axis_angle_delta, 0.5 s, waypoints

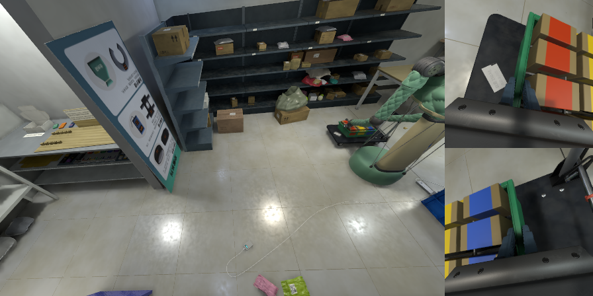R 628 -162 271, 49 14 -86, 0 -99 -16, 18. L 567 196 270, 49 -12 -86, 3 -99 16, 17. Base. Camera -1370 1786 1937, 68 11 -72, 6 -99 -9

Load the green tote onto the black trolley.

right position: -0.4 0.9 -1.4; rotation: 0.88 -0.14 0.46 1.6; gripper: 0.0
left position: 0.1 -1.2 -1.3; rotation: -0.76 -0.45 -0.47 1.9; gripper: 0.0
base: 0.0 0.0 0.0
